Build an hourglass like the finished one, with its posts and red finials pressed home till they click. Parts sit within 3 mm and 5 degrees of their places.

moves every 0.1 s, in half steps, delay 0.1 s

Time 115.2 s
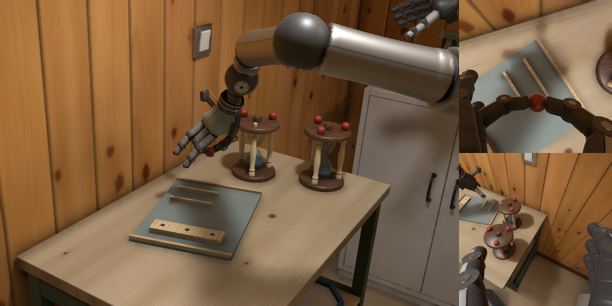C524 R621571643417554512504485599126t500425645i523574647m500574647r477574647e746564652 L498642581471591528579506560016t500520629i523420645m500486630r477423645e535552493

L573454560500506500500
L569454559500504498500e513468553
L569454559500504498500e515468555
L567460555500504500500e517472555
L561472549500504500500
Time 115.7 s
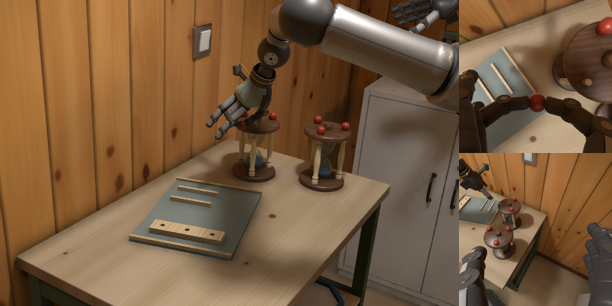C524 R621571643417554512504485599126t500425645i523574647m500574647r477574647e745564652 L517630598472592529582506557016t500520629i523421645m500486630r477423645e538544506

L548488540
L529504527
L513516511
L504516504
L500510500502502500500
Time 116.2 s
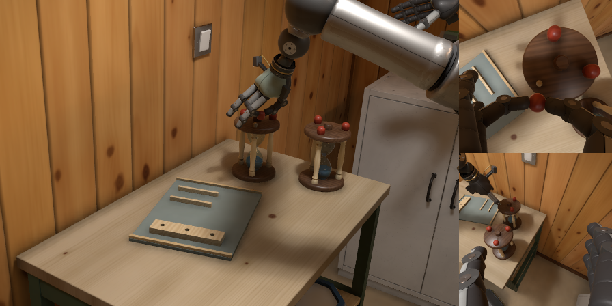C524 R621571644417554512504485599126t500425645i523574647m500574647r477574647e745564652 L526630606473592529582507556016t500520629i523421645m500486630r477423645e540543514

hold
hold
L502498496
hold
L498498498
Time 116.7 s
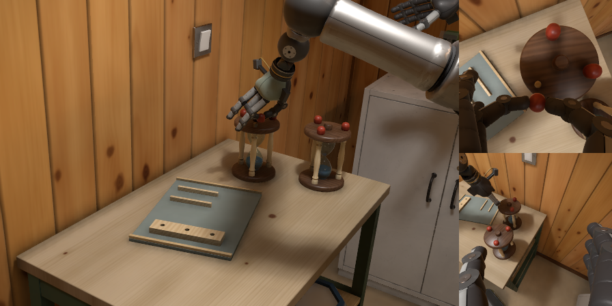C524 R621571643417554512504485599126t500425645i523574647m500574647r477574647e745564652 L526631606473592530583506555016t500520629i523421645m500486630r477423645e540544514

L492500506
L489502515
L487504515
L489506513
L494506506
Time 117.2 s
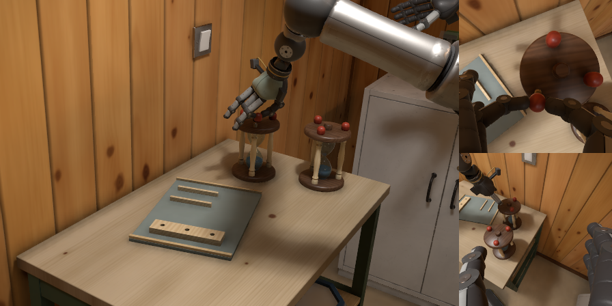C524 R621571643417554512504485599126t500425645i523574647m500574647r477574647e745564652 L523632609473592530583506555016t500520629i523421645m500486630r477423645e540545517

L498504502
L500506498
L500508496
L502510496
L502510498
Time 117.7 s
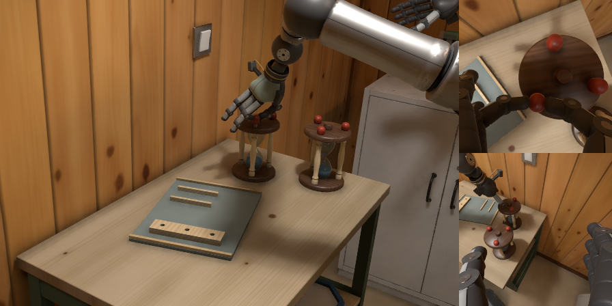C524 R621571643417554512504485599126t500425645i523574647m500574647r477574647e745564652 L523634610473592530583506555016t500520629i523421645m500486630r477423645e540546518

L500506498
hold
hold
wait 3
L500500496
hold
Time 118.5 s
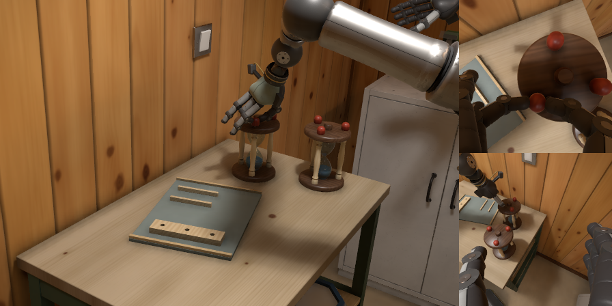C524 R621571643417554512504485599126t500425645i523574647m500574647r477574647e745564652 L523635610473592530583506555016t500520629i523421645m500486630r477423645e540547518

hold
L500500496t500489494m500517490r500499500
L500502496t500484490i500500499m500525482r500498500
L500504496t500482489m500527480
L500504496t500480488i500501500m500529479r500500501
L500506496
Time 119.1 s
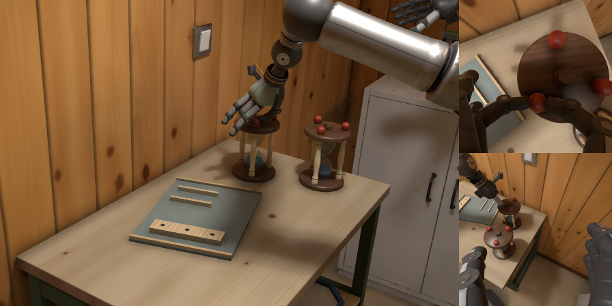C524 R622571643417554512504485599126t500425645i523574647m500574647r477574647e745564652 L523636610473591530583506555016t500520629i523421644m500486630r477420645e540547518

L500512496r500502500
L500518496r500500499
L500526496
L498532496r500499500
L498534494
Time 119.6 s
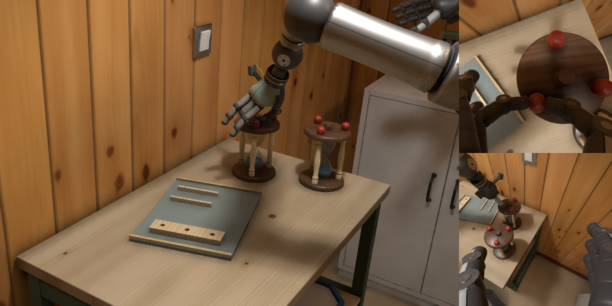C524 R622571643417554512504485599126t500425645i523574647m500574647r477574647e745564652 L523637610473591531583506556016t500519628i523422645m500486630r477421644e539548518

L498534494
hold
hold
L498522494
L498510494
L498502494
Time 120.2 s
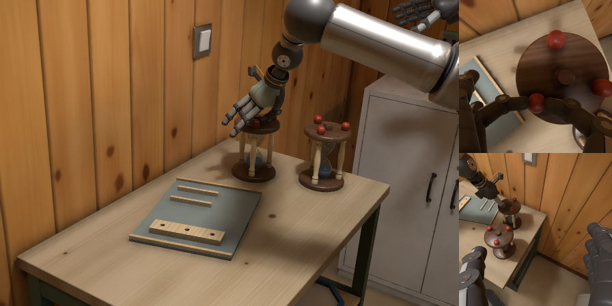C524 R622572643417554512504485599126t500425645i523574647m500574647r477574647e745564652 L523637610473591531583506555016t500519628i523422645m500485630r477421645e539548518

L498496494
L500490494
L500486496
hold
hold
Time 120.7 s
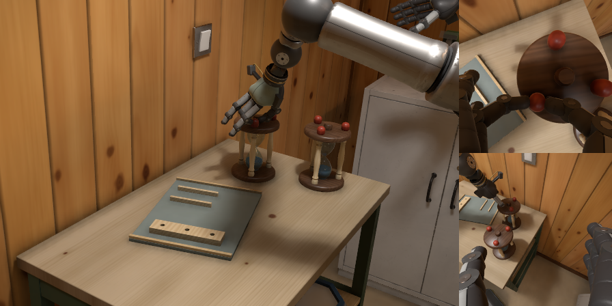C524 R621571643417554512504485599126t500425645i523574647m500574647r477574647e745564652 L522635610473592530583506555015t500519630i523422645m500486631r477421645e540547517

hold
hold
L502506498t500485490m500523484r500501500
L502516496t500494497m500509495
Lt500501500m500501500r500499500
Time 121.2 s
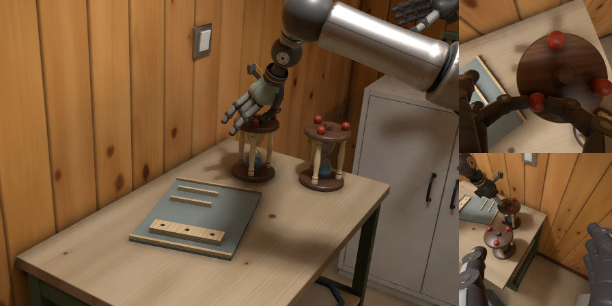C524 R621571643417554512504485599126t500425645i523574647m500574647r477574647e745564652 L522636610473591530583506555015t500519629i523422645m500486631r477422645e539548518

L502500496m500500501r500499500
L500482498t500502500m500499500
L502460496m500499500
L511446485502500500500t500503500i500498499m500497499r500499499
L525444471504500500500t500505500i500488494m500493500r500488493
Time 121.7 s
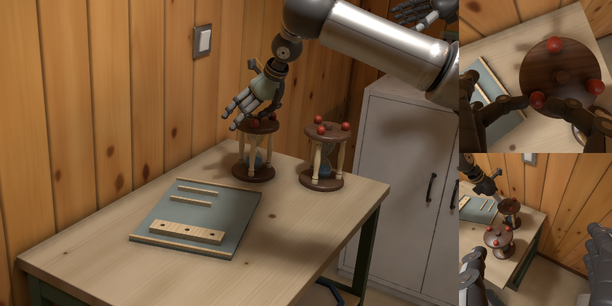C524 R621572644417554512504485599126t500425645i523574647m500574647r477574647e745564652 L523629609473591530583506555019t500521629i523422645m500485632r477421645e540544515

L538446454506500500500t500508500i500486492m500490499r500486492e499468448
L547450441508500500500t500510500i500486492m500489499r500484490
L553452433508500498500t500511502i500487491m500488499r500487491
L555450431508500498500t500512506i500489492m500488504r500490492
L549454437508500500500t500510509i500492494m500489508r500493494
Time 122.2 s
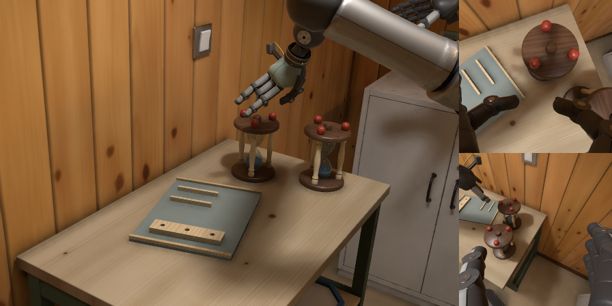C524 R621571643417554512504485599126t500425645i523574647m500574647r477574647e746564652 L536615594473589537583502556046t500533631i523402633m500469631r477401632e539538496

L543464448t500506506
L530482464502500498500t500503503i500498498r500496496
L519498479r500496496
L509506487
L504506494i500497497
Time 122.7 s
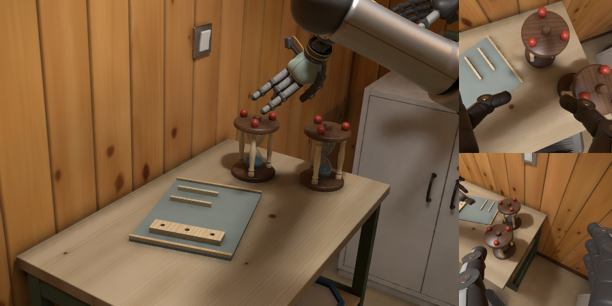C524 R621571643417554512504485599126t500425645i523574647m500574647r477574647e745564652 L543612585474588539583500556061t500540638i523400631m500462639r477400632e540537488

L502504498
hold
hold
hold
hold
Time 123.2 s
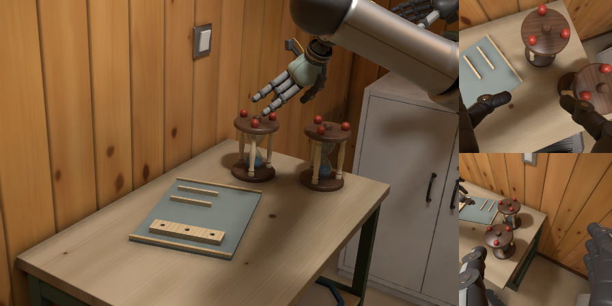C524 R621571643417554512504485599126t500425645i523574647m500574647r477574647e745564652 L543612585474588539583500556060t500540637i523400631m500462639r477400632e540538488

hold
hold
hold
hold
hold
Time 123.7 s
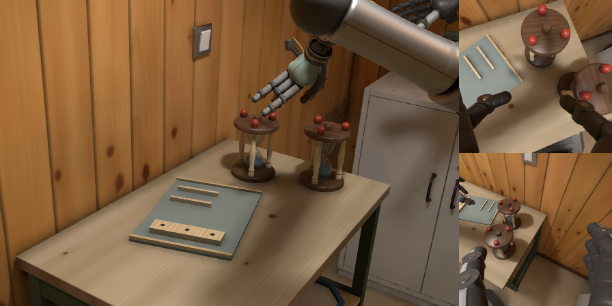C524 R621571643417554512504485599126t500425645i523574647m500574647r477574647e745564652 L543612585474588539583500556060t500540637i523400631m500462639r477400632e540538488

done
